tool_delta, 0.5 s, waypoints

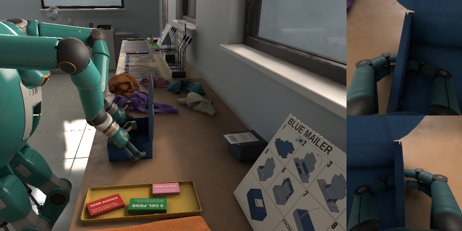R -119 558 954, 67 74 8, 12 0 -99, 6, tips 0 -16 128, 12 6 132, -12 10 128. L -169 563 1200, 65 73 22, 25 8 -97, 5, tips 0 11 128, 12 -11 130, -12 -11 130. Base. Camera 576, 0 38 93, 100 0 0

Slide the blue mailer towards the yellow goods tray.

R499500501500500500495t500506498i500490494m500500500 L498500501498500501495t500489493i500511494m500510495 B582442500
